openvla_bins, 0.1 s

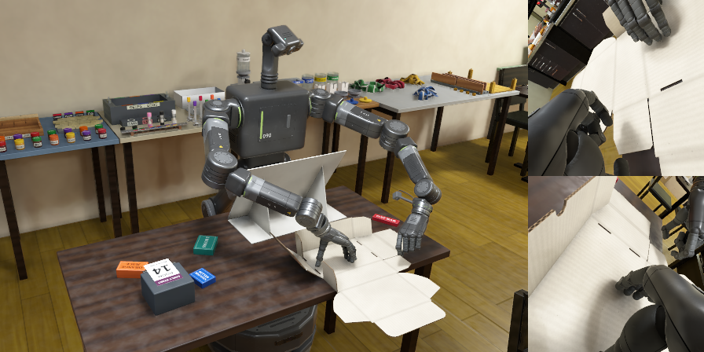R 225 273 1562, 0 93 36, 92 -14 37, 95, tips 15 -8 124, 21 102 125, 4 102 125, -12 102 122, -28 101 104. L 468 259 1581, 1 98 21, 67 -16 73, 27, tips 16 -18 106, 16 -76 108, 7 -44 74, -10 -40 66, -22 -39 60. Base. Camera 885, 3 -92 -40

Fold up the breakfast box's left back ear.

128 132 130 128 128 128 252 128 128 128 128 128 128 128 128 128 128 128 128 128 128 128 128 128 128 128 128 128 73 128 128 128 128 128 128 128 128 128 128 128 128 128 128 128 128 128 128
